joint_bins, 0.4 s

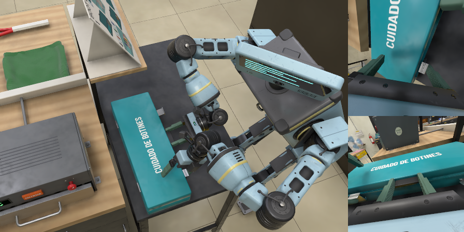R joints 140 12 -123 128 20 -101 -51, 534 -55 77, 97 -2 -24, -2 -100 0, 60. L joints 130 31 -90 109 68 -85 -13, 576 103 85, 50 -1 -87, -87 2 -50, 110. Torso joints 304. Base. Camera 843 583 1278, -25 -50 -83, -92 38 5

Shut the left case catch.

128 128 128 128 128 128 128 120 127 127 128 125 128 129 126 255 128 128 128 128
